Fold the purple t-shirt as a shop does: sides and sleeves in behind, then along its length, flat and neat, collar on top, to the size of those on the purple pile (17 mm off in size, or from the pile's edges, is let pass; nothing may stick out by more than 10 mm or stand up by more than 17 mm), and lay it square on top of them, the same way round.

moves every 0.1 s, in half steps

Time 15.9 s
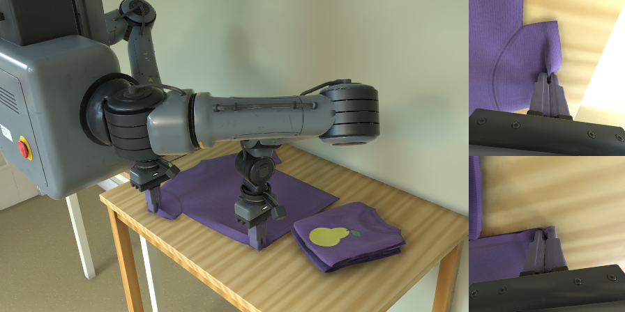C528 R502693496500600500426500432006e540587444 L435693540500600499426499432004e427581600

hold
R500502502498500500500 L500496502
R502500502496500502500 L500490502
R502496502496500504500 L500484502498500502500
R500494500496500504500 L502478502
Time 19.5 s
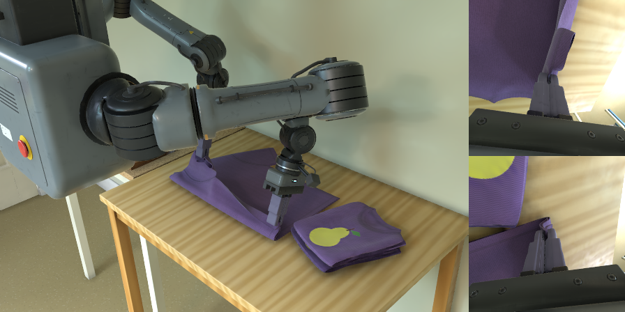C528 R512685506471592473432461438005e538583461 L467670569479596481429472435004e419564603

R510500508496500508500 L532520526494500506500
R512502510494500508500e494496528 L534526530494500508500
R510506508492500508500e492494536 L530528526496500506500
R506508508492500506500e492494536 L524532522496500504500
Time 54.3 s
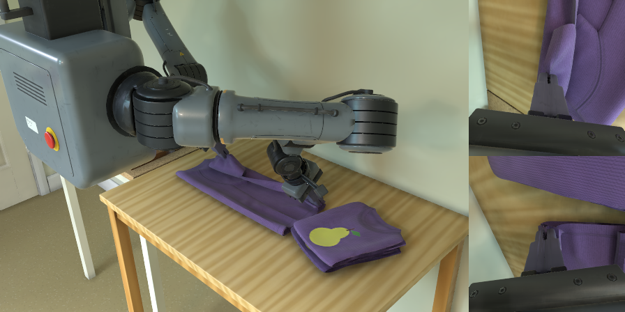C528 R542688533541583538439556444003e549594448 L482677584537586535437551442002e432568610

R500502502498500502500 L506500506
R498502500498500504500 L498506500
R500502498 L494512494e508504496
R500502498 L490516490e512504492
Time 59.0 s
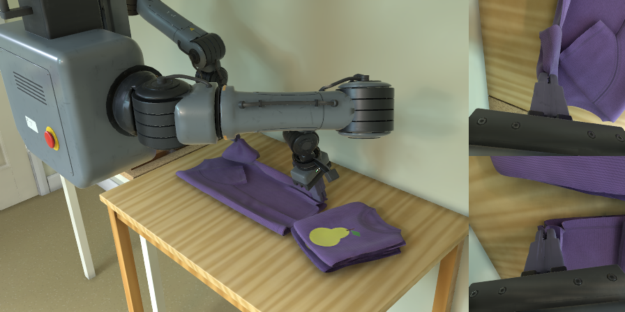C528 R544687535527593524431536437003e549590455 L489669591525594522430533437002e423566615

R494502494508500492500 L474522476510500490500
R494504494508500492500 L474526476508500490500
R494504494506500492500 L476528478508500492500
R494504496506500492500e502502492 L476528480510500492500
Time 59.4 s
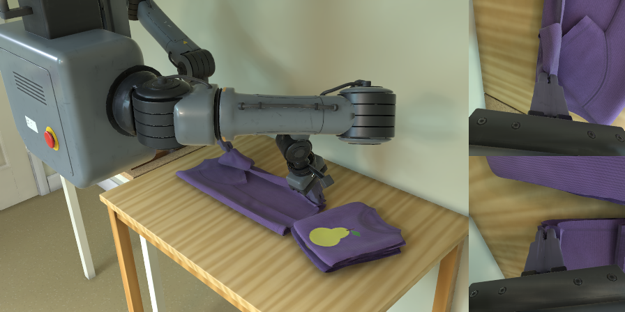C528 R543687534532590529434544439003e549592452 L484675586531591529433542439002e426569615

R496504496508500492500 L478526480508500492500
R496504496506500494500 L480524480506500492500
R494504496506500494500 L480522482506500492500
R498504496506500494500 L482522484506500494500
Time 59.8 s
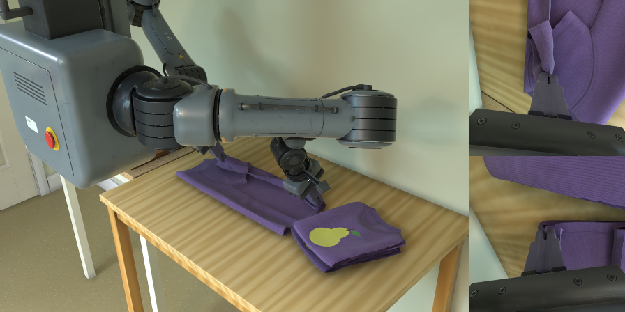C528 R542688533537587534436550442003e549593450 L479680582536587533436549441002e430573613

R498504496506500494500 L484522486506500494500
R496502496506500494500 L486520486506500494500
R496502498504500494500 L484518488506500496500
R498504498504500494500 L486518488504500496500
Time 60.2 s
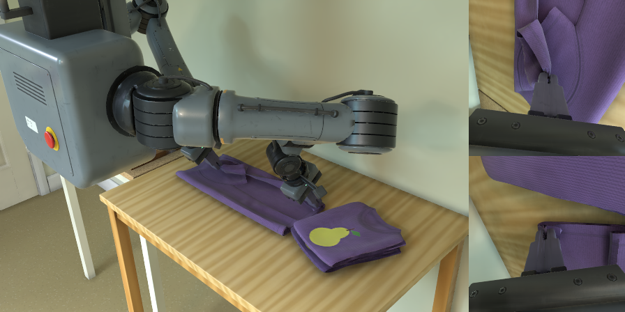C528 R541689532541584537438555444003e549594448 L476685579540584537438554444002e435578610

R498502500504500496500 L488518490504500496500
R498502498504500496500 L490516492504500496500
R498502498504500496500 L492512492504500496500
R498504498504500496500 L492512492502500496500
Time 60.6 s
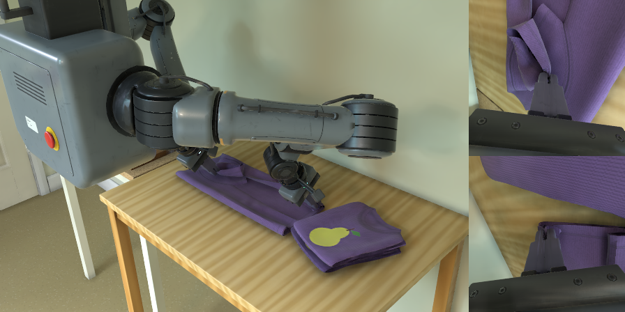C528 R541689532543581539440558445003e548595447 L474688577542582539439558445002e439582607

hold
R500500500
hold
L500500500
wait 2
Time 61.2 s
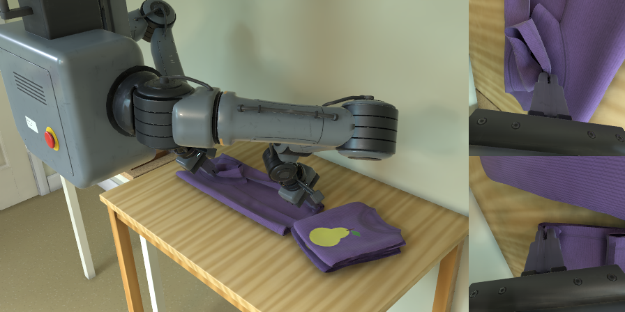C528 R541690532544581540440559446003e548596446 L473689576543581539440558445002e440583606

R500498500500500500512 L500498500500500500514
R500496500500500500528 L500496500502500500530
R500494500 L500494500
R500494500 L500494500
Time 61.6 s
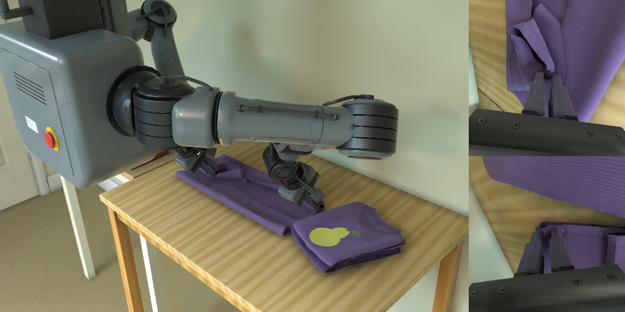C528 R541689532544581540440559446022e548596446 L474688576543581540440558446019e440583605

R498496500 L498494498
R494498496 L494496496498500500500
R492500492498500504500 L492498492496500502500
R490502492494500508500 L490500492494500506500
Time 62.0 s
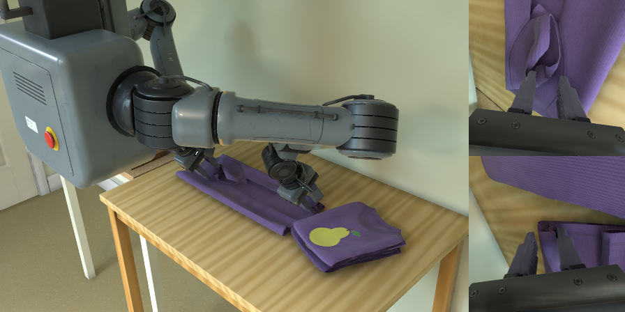C528 R539688530542582539439557445031e548595446 L472687575542583538439556445032e440582606

R490500492492498510500 L488500490492500510500e494486506
R488500490490500510500 L486500488490500512500e492486508
R486500486486500512500 L486500484488500512500e482492516
R484500486486500514500 L486500484486500514500
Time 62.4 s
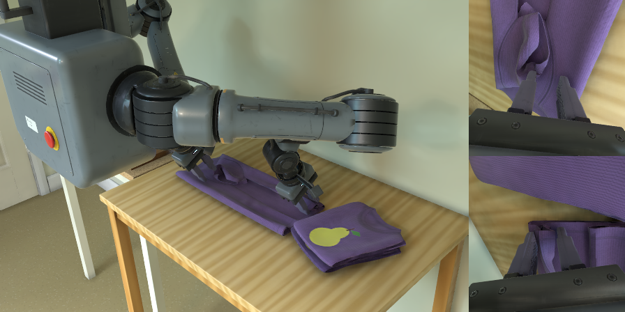C528 R536688528534588532435547440031e549594448 L469687572534589531434546440032e437580608

R484500484486500516500 L486498488486500516500
R482498482484500518500 L488498488484498516500
R480496484484500518500 L492494492484500518500
R480494486484500518500e502484516 L496492494484500518500
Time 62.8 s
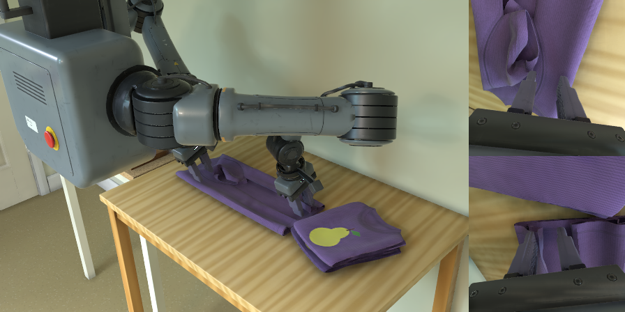C528 R532688524522595521430531436031e549591450 L467686570522595521430530436032e432578612

R482490484482500518500e504478518 L498488496484500518500
R484484484482500518500 L500482496484500518500
R482480488484500518500 L502476500486500516500
R482478490486500516500 L504476502486500514500
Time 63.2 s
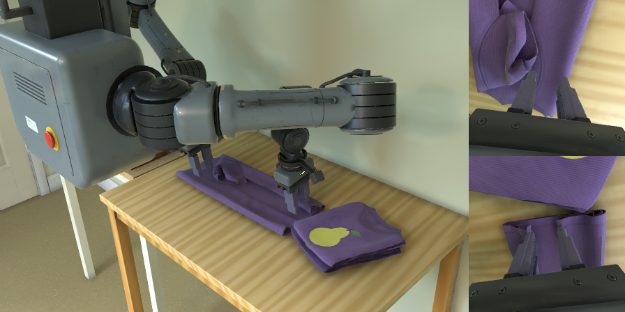C528 R528684521509599509427513433031e549587453 L467682570510599510427514433032e427575615

R486478490488500514500 L504476502488500514500
R488478492488500512500 L504478502490500512500
R490480494490500510500 L506480502490498510500
R490484496494500508500e498480510 L506484504492500508500
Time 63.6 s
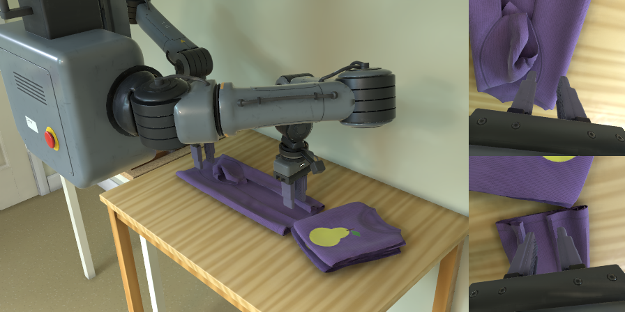C528 R526679520501600501426501432031e549585455 L468677570502600501427502432032e424572617

R496492496496500504500 L504490502496500504500
R500496498
hold
hold
R510502508500500500468 L512502510500500500468
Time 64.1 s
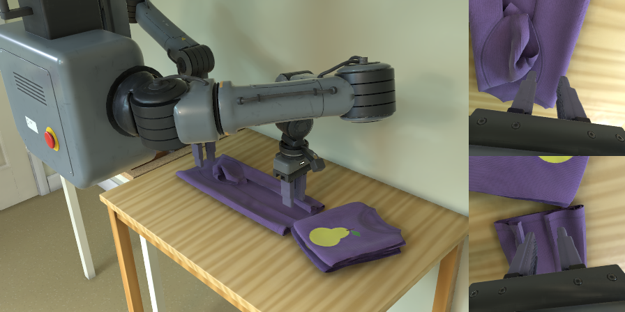C528 R526679519500600500426500432031e549582456 L468676570501600500426501432032e423571617

R520504518 L524504522
R524504522 L530506526
R524504522 L530506524
R524504520 L530506524
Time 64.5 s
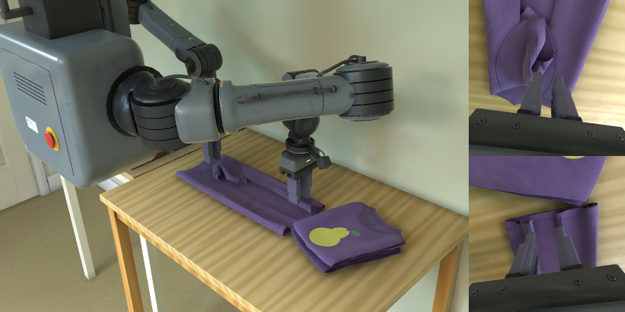C528 R530679524500600500426500432022e549583459 L474677575500600500426501432011e424572616

R524506520 L528506524
R522508520 L528508524500500502500
R520508518 L526510522
R518508516 L524510520
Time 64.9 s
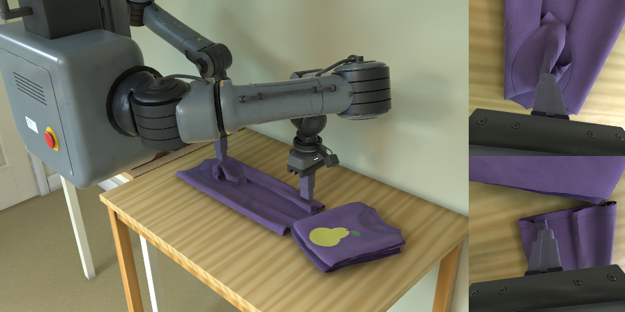C528 R535681528500600500426500432000e549584462 L480679581499600500426500432000e427574615

R516508516 L520510518
R514510514 L516512516e510502494
R512512510 L514514512
R510514506 L512514508
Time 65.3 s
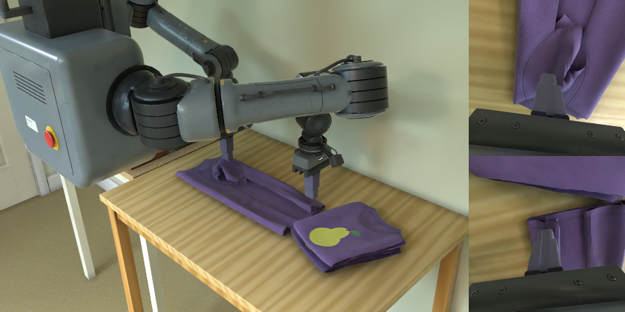C528 R538683531500600500426500432000e548585465 L484682584499600500426500432000e429575614

R506516506 L508518508
R506518506 L506522508
R506522504 L506524506
R504522502 L506524504
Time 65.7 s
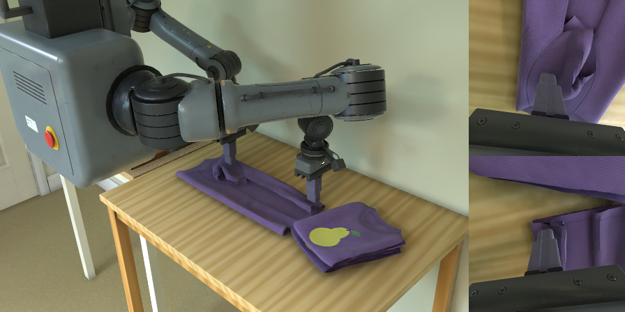C528 R540687532500600500426500432000e548587466 L486686586499600500426500432000e430578613

R502520502 L504520504
R502514502 L502514502
R500508500 L498510498
R494504496 L492506490
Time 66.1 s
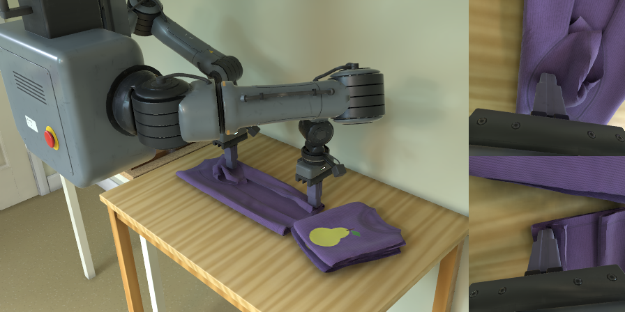C528 R540691532500600500426500432000e548589467 L486690586500600500426500432000e431580613

R490502492 L484502484
R486502488e502496494 L476502480
R484502486e502496494 L472502478
R484502486e502500492 L472500476
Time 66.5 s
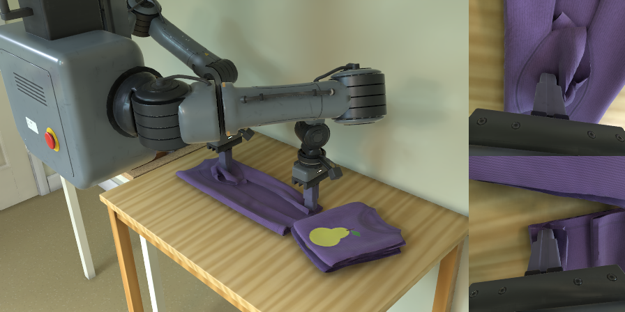C528 R537691530500600500426500432000e548589466 L482691582500600500426500432000e429581614

R486500486e502500492 L474500474
R488500486 L472502474
R486500488 L472500474
R486502490 L472500476
